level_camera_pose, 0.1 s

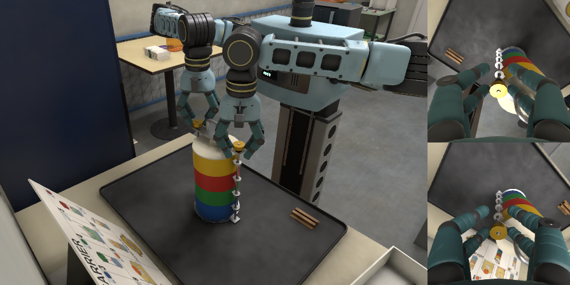R -39 373 693, 0 100 0, 99 0 -12, 24, tips 19 -21 131, 19 20 131, -19 21 131, -19 -21 132. L 54 374 551, 1 100 0, -99 1 12, 24, tips 19 20 131, 19 -20 131, -19 -21 132, -19 21 132. Base. Camera 629, 0 55 84, 100 0 0
R490593423500600500599500488024t500500500i500500500m500500500r500500500 L514593388501600500401501512024t500500500i500500500m500500500r500500500 B500500500

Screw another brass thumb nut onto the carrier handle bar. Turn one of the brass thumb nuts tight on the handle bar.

R489593423500600500599500516033t500496500i500505500m500504499r500499498 L515593388500600500401500484032t500505500i500496500m500496499r500504499
